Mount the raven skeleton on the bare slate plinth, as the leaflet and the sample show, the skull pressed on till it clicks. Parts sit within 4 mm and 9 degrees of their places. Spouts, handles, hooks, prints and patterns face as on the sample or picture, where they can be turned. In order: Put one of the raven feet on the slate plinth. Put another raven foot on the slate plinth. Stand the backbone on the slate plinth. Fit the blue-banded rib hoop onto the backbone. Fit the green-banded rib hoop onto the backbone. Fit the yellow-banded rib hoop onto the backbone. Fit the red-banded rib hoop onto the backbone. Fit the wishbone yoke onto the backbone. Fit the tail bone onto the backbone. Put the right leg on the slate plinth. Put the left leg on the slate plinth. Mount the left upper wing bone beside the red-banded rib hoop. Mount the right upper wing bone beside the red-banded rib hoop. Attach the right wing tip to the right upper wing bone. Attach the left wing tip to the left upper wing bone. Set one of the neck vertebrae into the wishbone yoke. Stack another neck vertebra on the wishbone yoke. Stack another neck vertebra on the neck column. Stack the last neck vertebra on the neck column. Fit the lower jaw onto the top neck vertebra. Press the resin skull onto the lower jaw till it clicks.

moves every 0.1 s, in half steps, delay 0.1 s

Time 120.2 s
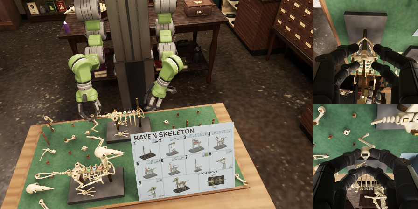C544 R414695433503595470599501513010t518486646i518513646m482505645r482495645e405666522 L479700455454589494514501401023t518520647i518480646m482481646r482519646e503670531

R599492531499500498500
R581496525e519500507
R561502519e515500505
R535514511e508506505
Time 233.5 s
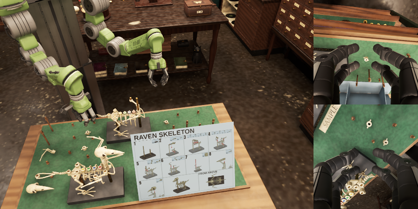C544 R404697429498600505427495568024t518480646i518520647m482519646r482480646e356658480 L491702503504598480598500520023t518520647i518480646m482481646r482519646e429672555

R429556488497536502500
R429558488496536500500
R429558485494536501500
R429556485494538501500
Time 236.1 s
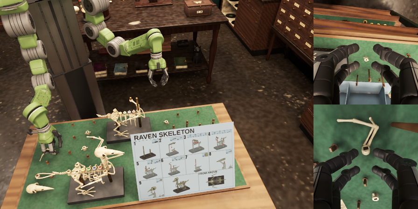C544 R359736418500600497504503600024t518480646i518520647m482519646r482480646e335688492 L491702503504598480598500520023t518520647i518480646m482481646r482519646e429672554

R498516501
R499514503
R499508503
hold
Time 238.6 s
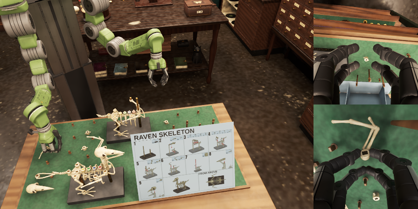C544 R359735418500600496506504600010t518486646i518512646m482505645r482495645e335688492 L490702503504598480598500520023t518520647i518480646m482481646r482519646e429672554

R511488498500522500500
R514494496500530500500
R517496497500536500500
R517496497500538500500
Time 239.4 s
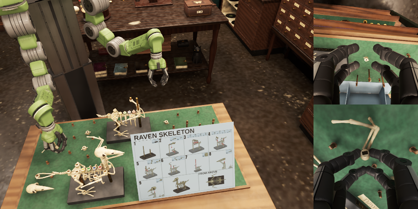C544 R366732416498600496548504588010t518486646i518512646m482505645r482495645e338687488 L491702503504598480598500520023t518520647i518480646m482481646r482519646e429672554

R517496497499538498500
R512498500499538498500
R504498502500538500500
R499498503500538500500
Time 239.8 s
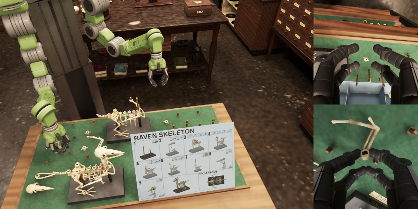C544 R369732416498600497570504572010t518486646i518512646m482505645r482495645e340687486 L491702503504598480598500520023t518520647i518480646m482481646r482519646e429672554

R497500507500538500500
R495500508500538500500
R496498505500536500500
R496500505500536500500
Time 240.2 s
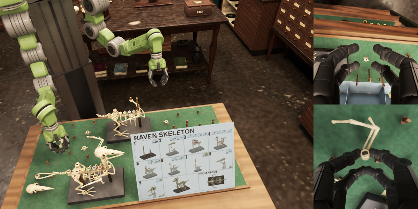C544 R369732417497600498586504550010t518486646i518512646m482505645r482495645e340688486 L491702503504598480598500520023t518520647i518480646m482481646r482519646e429672555

R497500507500538500500
R495500508500538500500
R496498505500538500500
R494500506500538500500
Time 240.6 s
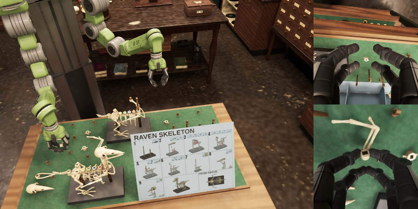C544 R368732418496600499596504526010t518486646i518512646m482505645r482495645e340688486 L491702503504598480598500520023t518520647i518480646m482481646r482519646e429672554

R494500506500538500500
R493504507500538500500
R491508508500538500500
R488510507500538500500
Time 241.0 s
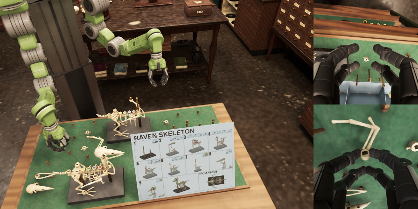C544 R367733418496600500600504499010t518486646i518512646m482505645r482495645e339689487 L491702503504598480598500520023t518520647i518480646m482481646r482519646e429672554

R488512507500538500500
R488512507500538500500
R488512507500536500500
R488510507499534498500
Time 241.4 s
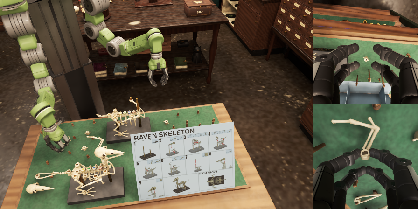C544 R365735420496600501596504472010t518486646i518512646m482505645r482495645e338690488 L491702503504598480598500520023t518520647i518480646m482481646r482519646e429672554

R488512507500532500500
R490512506500526500500
R493512504500518500500
R497514502
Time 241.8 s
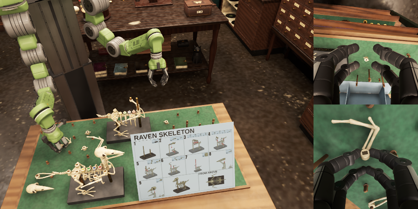C544 R363738421496600502588504453010t518486646i518512646m482505645r482495645e337692490 L491702503504598480598500520023t518520647i518480646m482481646r482519646e429672554

R498516501
R498510501
hold
hold
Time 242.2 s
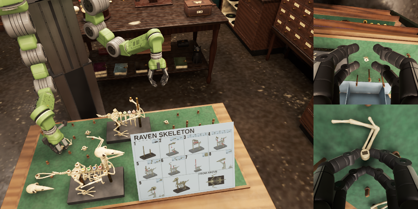C544 R363740421496600502587504451010t518486646i518512646m482505645r482495645e337692490 L491702503504598480598500520023t518520647i518480646m482481646r482519646e429672554

hold
R498500501
R498502501t500515493i500479490m500480489r500520489
Rt500505498i500493497m500493497r500507497
Rt500499500i500501500m500501500r500499500
R501500502t500499500i500501500m500501500r500499500
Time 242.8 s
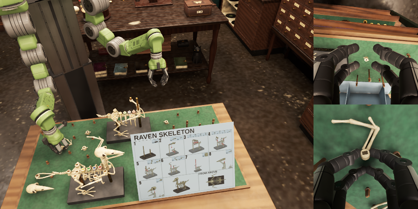C544 R363741421496600502587504451012t518485646i518513646m482506646r482494646e337692490 L491702503504598480598500520023t518520647i518480646m482481646r482519646e429672554

Rt500498500i500501500m500501500r500499500
Rt500498500i500501500m500502500r500498500
Rt500495500i500505500m500506500r500493500
Rt500494500i500505500m500511500r500489500
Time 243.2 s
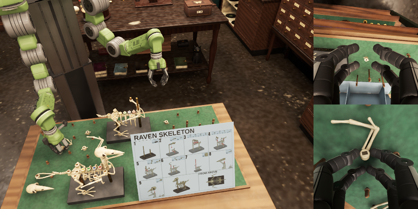C544 R363741421496600502587504451017t518483646i518515646m482508646r482492646e337692490 L491702503504598480598500520023t518520647i518480646m482481646r482519646e429672554

Rt500497500r500490500
Rt500500501m500507501r500493501
R498496501t500502501
R498482501
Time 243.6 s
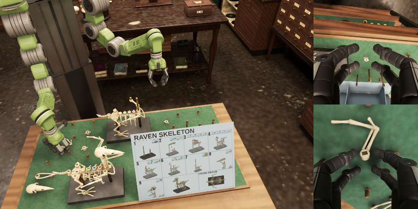C544 R363741421496600502587504451025t518479647i518520646m482518646r482482646e337692490 L491702503504598480598500520023t518520647i518480646m482481646r482519646e429672554

R498468501t500501500m500501500r500499500
R501460497495502503500
R504458491490500506500
R510456482483500511500
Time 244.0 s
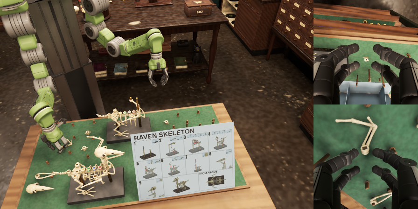C544 R363735420495600499587504451024t518480647i518520646m482520647r482480647e337692490 L490702503504598480598500520023t518520647i518480646m482481646r482519646e429672554

R515456474475498513500
R515460474468498517500
R512468481467498518500
R507480493467498518500
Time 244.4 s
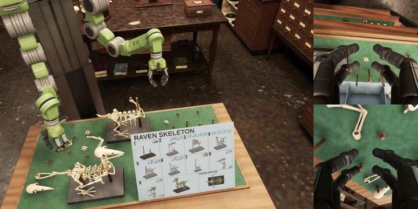C544 R366726415485597481587504451024t518480647i518520646m482520647r482480647e339691490 L491702503504598480598500520023t518520647i518480646m482481646r482519646e429672554

R503494505467500518500
R497508518465500519500
R494518528465498519500
R493524530467498518500
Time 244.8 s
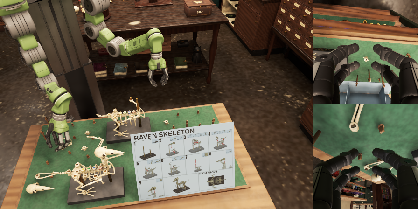C544 R366726415473587459587504451024t518480647i518520646m482520647r482480647e338693497 L491702503504598480598500520023t518520647i518480646m482481646r482519646e429672554

R494526532467498518500
R493526530468498517500
R492524529470498516500
R494518520477498512500
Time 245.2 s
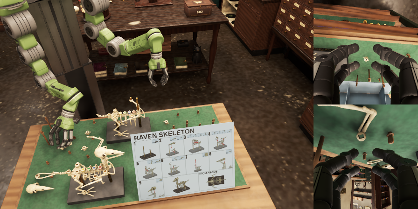C544 R364730421464571440587503451024t518480647i518520646m482520647r482480647e330695507 L491702503504598480598500520023t518520647i518480646m482481646r482519646e429672554

R497510514485498509500
hold
R498500504
R498500501499500498500
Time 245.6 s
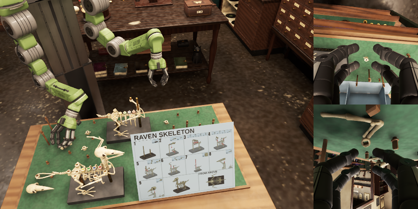C544 R364732423460563434587504452024t518480647i518520646m482520647r482480647e327696510 L491702503504598480598500520023t518520647i518480646m482481646r482519646e429672554

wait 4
R497500502
hold
hold
R498500501
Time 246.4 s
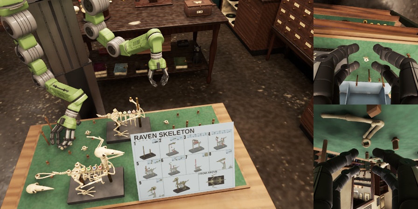C544 R364733423461563433587503452024t518480647i518520646m482520647r482480647e326696511 L491702503504598480598500520023t518520647i518480646m482481646r482519646e429672554

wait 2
R498508501498500501500
R498518501
R499524503499498503500
R499522503
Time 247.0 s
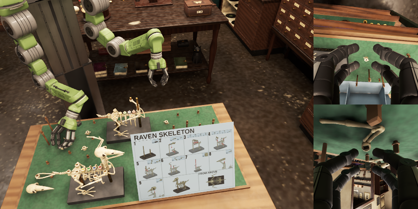C544 R364735423460563433587503452024t518480647i518520646m482520647r482480647e326696511 L491702503504598480598500520023t518520647i518480646m482481646r482519646e429672554

R498512501
hold
hold
R498500501t500503500i500498500m500497500r500503500
Rt500505500i500496500m500495500r500505500
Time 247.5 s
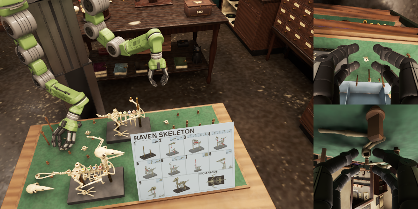C544 R364737423460562433588504452024t518480647i518520646m482520647r482480647e326696511 L491702503504598480598500520023t518520647i518480646m482481646r482519646e429672554

Rt500505500
Rt500505500i500496500m500495500r500505500
Rt500505500i500496500m500495500r500505500
Rt500501500i500501500m500495500r500505500
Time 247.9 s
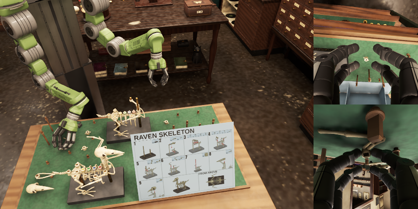C544 R364737423460562433588504452015t518486647i518516647m482514647r482486647e326696511 L491702503504598480598500520023t518520647i518480646m482481646r482519646e429672554

Rm500495500r500505500
Rm500495500r500505500
Rm500495500r500505500
Rt500502499m500497500r500503500
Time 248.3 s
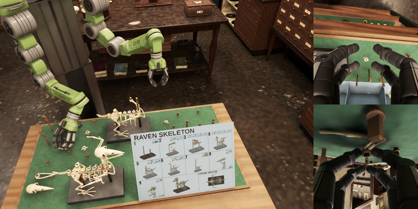C544 R364737423460562433588504452016t518486647i518518647m482508647r482492647e326696511 L491702503504598480598500520023t518520647i518480646m482481646r482519646e429672554

Rt500509496i500489496m500490495r500510495
Rt500516493i500478491m500480489r500520489
R498498501t500520490i500471486m500474483r500526483
R498490501
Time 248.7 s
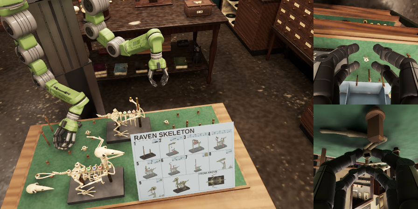C544 R364737423460562433588504452011t518489646i518516646m482505646r482495646e326696511 L491702503504598480598500520023t518520647i518480646m482481646r482519646e429672554

R498482501t500519490i500472486
R501474502m500475485r500525485
R505466504
R521454511506498499500
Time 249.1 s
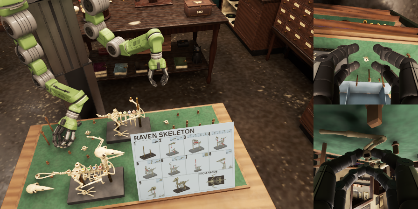C544 R364734423461562433588504452010t518489646i518516646m482505645r482495645e326696511 L491702503504598480598500520023t518520647i518480646m482481646r482519646e429672554

R541444517512496497500
R562436525518494496500
R574434529523492495500
R581434532525492494500
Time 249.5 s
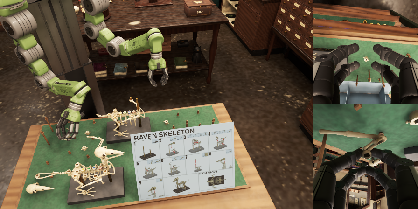C544 R373722427464569437590506456010t518489646i518516646m482505645r482495645e331695507 L491702503504598480598500520023t518520647i518480646m482481646r482519646e429672554

R581434532525490494500
R581434532525490494500
R581432532525490494500
R580436530525490494500
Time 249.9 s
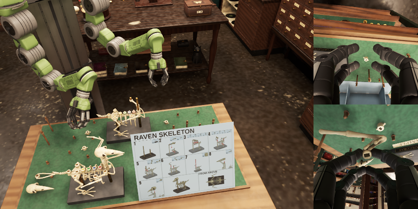C544 R390709434471580448593510464010t518489646i518516646m482505645r482495645e344691500 L491702503504598480598500520023t518520647i518480646m482481646r482519646e429672554

R577438530524490492500
R576440531524490492500
R579442533523490491500
R586448536523488491500
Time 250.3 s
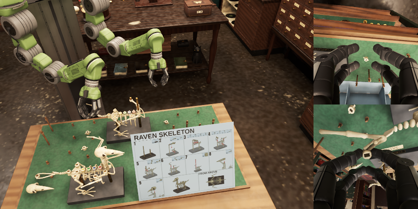C544 R407698441477589460595512472010t518489646i518516646m482505645r482495645e355674496 L491702503504598480598500520023t518520647i518480646m482481646r482519646e429672554

R590456539523488491500
R595464540523488488500
R597472539523488488500e559444485 Le502502499
R595478540523486488500e559448485 Le502504499
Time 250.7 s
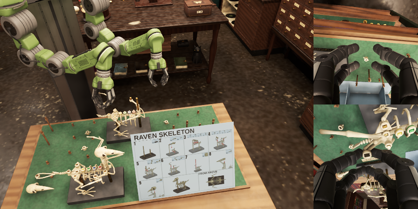C544 R426690449486595473598509481010t518489646i518516646m482505645r482495645e366659493 L491702503504598480598500520023t518520647i518480646m482481646r482519646e429672554

R596482542521486489500e560452487 Le502504499
R595486540520488487500
R591488538519488486500
R576492531516490488500
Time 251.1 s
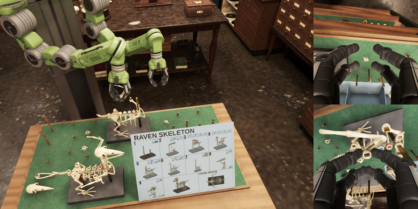C544 R446687458493599487599505491010t518489646i518516646m482505645r482495645e379649491 L491702503504598480598500520023t518520647i518480646m482481646r482519646e429673554

R556496522513492490500
R532508513
R510520505
R499520503501500497500
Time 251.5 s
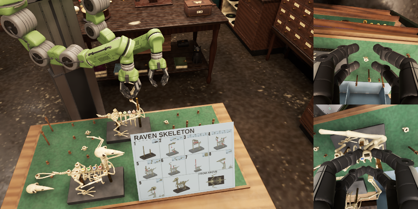C544 R457688462498600494600501496010t518489646i518516646m482505645r482495645e387648489 L491703503504598480598500520023t518520647i518480646m482481646r482519646e429673554

hold
hold
hold
hold
hold
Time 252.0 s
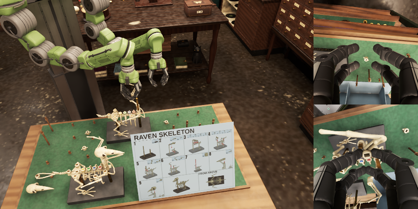C544 R457690462499600495600500496010t518489646i518516646m482505645r482495645e387650489 L491702503504598480598500520023t518520647i518480646m482481646r482519646e429673554

hold
R494496499
hold
hold
hold
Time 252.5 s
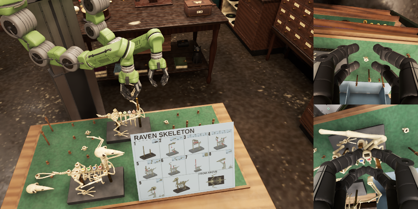C544 R457689462499600495600500496010t518489646i518516646m482505645r482495645e387650489 L491702503504598480598500520023t518520647i518480646m482481646r482519646e429673554

hold
R494502501502500499500
R489504502502500496500
R487506501502500496500
R487506501502500496500
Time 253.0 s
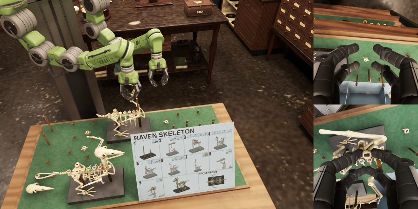C544 R456690462500600496600500496010t518489646i518516646m482505645r482495645e386651489 L491703503504598480598500520023t518520647i518480646m482481646r482519646e429673554

R487506501503500498500
R487506501503500498500
R488506500503500498500
R491508501502500496500
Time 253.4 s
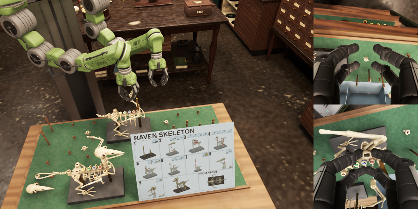C544 R454692462502600498600498496010t518489646i518516646m482505645r482495645e384654489 L491702503504598480598500520023t518520647i518480646m482481646r482519646e429673554

R492510503
R494512501
R495510503
R495510503496502498500
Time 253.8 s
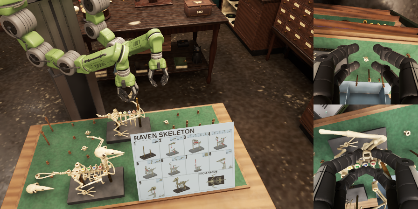C544 R453694463504600499600496496010t518489646i518516646m482505645r482495645e382656489 L491702503504598480598500520023t518520647i518480646m482481646r482519646e429673554

R493508504493500497500
R490510506492500498500
R491508505492500498500
R491510505493500497500
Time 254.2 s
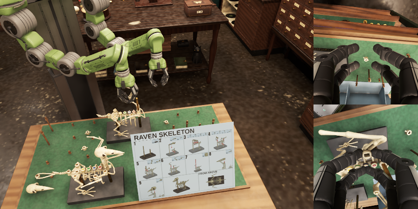C544 R453696463505600495600495496010t518489646i518516646m482505645r482495645e381659490 L491702503504598480598500520023t518520647i518480646m482481646r482519646e429673554

R493510504496500498500
R495514503497500499500t500518492
R494516501
R496516500
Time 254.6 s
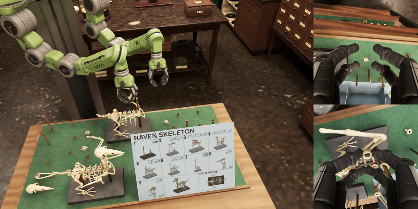C544 R452697464507599492600493496010t518490645i518516646m482505645r482495645e379661492 L491702503504598480598500520023t518520647i518480646m482481646r482519646e429673554

R496516500500500500500
R494516499
R494516499
hold
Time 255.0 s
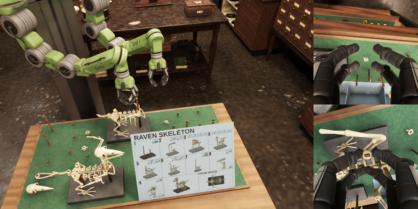C544 R453700464507599491600492496010t518490646i518516646m482505645r482495645e379663492 L491702503504598480598500520023t518520647i518480646m482481646r482519646e429673554

hold
R496506498502500503500
R498500497504500507500
R501496497505500509500
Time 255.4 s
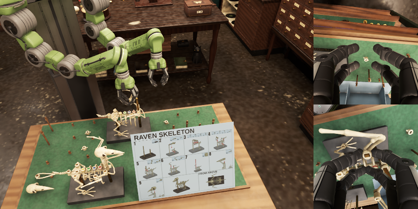C544 R453700464507599492600492496010t518489646i518516645m482505645r482495645e379663492 L491702503504598480598500520023t518520647i518480646m482481646r482519646e429673554

R501494497505500509500
R501490497504500507500
R502486496504500507500
R503486498506500506500
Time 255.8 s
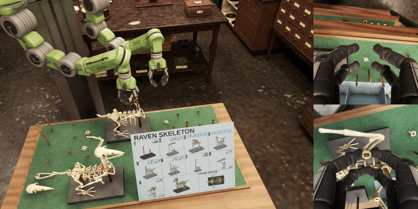C544 R453699463502600496600498496010t518489647i518515645m482505645r482495645e382659490 L491702503504598480598500520023t518520647i518480646m482481646r482519646e429673554

R502488499505500504500
Re505466497
R498496501501500502500
hold
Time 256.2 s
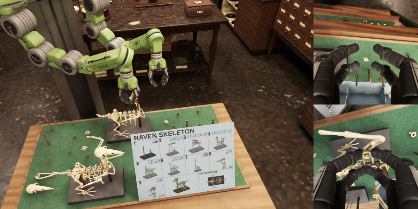C544 R454697463498600499600502495010t518489647i518515645m482505645r482495645e385655489 L491703503504598480598500520023t518520647i518480646m482481646r482519646e429673554

hold
R496498500t500519490
R496498500499500498500
R494500501498500497500
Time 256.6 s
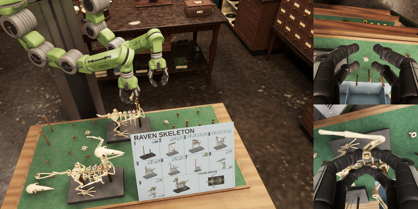C544 R454697463498600499600502496010t518489646i518515645m482505645r482495645e385654489 L491702503504598480598500520023t518520647i518480646m482481646r482519646e429673554

R495504503497500495500
R495504503495500496500
R495504503495500496500t500514493i500480491m500482490r500518490
Rt500504498i500494498m500494497r500506497
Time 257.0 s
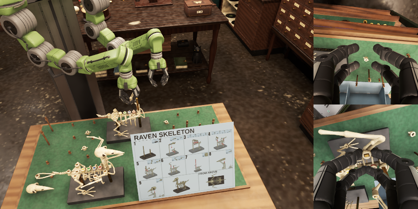C544 R454698463500600497600500496010t518489646i518515645m482505645r482495645e384656490 L491702503504598480598500520023t518520647i518480646m482481646r482519646e429673554

Rt500499500i500501500m500501500r500499500
Rt500499500i500501500m500501500r500499500
Rt500499500i500502500m500501500r500499500
Rt500498500i500502500m500502500r500498500
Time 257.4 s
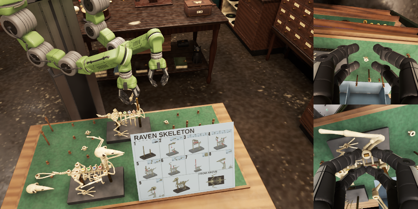C544 R454698464501600495600499495015t518487647i518517646m482507646r482493646e383657490 L491702503504598480598500520023t518520647i518480646m482481646r482519646e429673554

Rt500494499i500506500m500508500r500492500
Rt500493499i500507500m500511500r500489500
Rt500496500i500505501m500510501r500490501
Ri500501501
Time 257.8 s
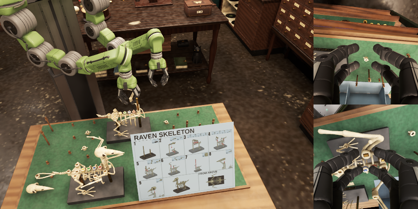C544 R454698464501600495600499495027t518480646i518523646m482515646r482485646e383657490 L491702503504598480598500520023t518520647i518480646m482481646r482519646e429673554

R498494501i500498501
R498482501i500496500
R496466500m500501500r500499500
R490446495500502500500
